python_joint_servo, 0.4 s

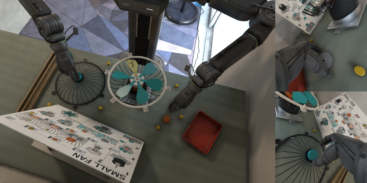R joints 107 65 -115 122 74 -44 28, 480 -191 101, 0 0 -100, 81 58 0, 55, tips 12 5 104, 20 73 106, 5 73 105, -8 34 56, -18 33 50. L joints 98 75 -122 117 69 -32 18, 467 279 12, 0 0 -100, -84 54 0, 77, tips 13 4 104, 19 -82 105, 5 -89 104, -8 -34 52, -18 -33 47. Torso joints 645. Base. Camera 793 144 732, -42 -7 -90, -25 97 4
right.servo_j([1.865, 1.133, -2.006, 2.131, 1.288, -0.769, 0.497])
right.gripper.move(0.055)
right.move_thumb(0.012, 0.005, 0.104)
right.move_index(0.020, 0.073, 0.106)
right.move_middle(0.005, 0.073, 0.105)
right.move_ring(-0.008, 0.034, 0.056)
right.move_little(-0.018, 0.033, 0.050)
left.servo_j([1.710, 1.316, -2.123, 2.035, 1.203, -0.552, 0.314])
left.gripper.move(0.077)
left.move_thumb(0.013, 0.004, 0.104)
left.move_index(0.019, -0.082, 0.105)
left.move_middle(0.005, -0.089, 0.104)
left.move_ring(-0.008, -0.034, 0.052)
left.move_little(-0.018, -0.033, 0.047)
torso.move(0.645)
base.move(0.000, 0.000, 0.000)

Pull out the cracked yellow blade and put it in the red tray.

right.move_middle(0.005, 0.074, 0.105)
right.move_little(-0.017, 0.033, 0.050)
left.servo_j([1.779, 1.353, -2.076, 2.077, 1.297, -0.650, 0.259])
left.gripper.move(0.073)
left.move_thumb(0.013, 0.003, 0.104)
left.move_middle(0.005, -0.082, 0.105)
left.move_ring(-0.008, -0.034, 0.055)
left.move_little(-0.018, -0.033, 0.049)
